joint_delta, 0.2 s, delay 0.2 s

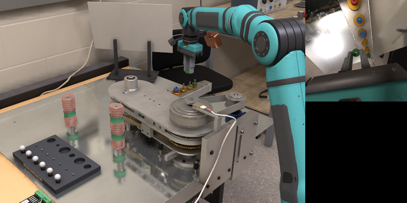R joints 85 22 79 0 80 74, 134 -809 173, 0 0 -100, 35 -94 0, 22. Base. Camera 638 534 730, -22 -87 -45, -97 25 0

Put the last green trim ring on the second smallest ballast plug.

R524564459498475431478 B500500500
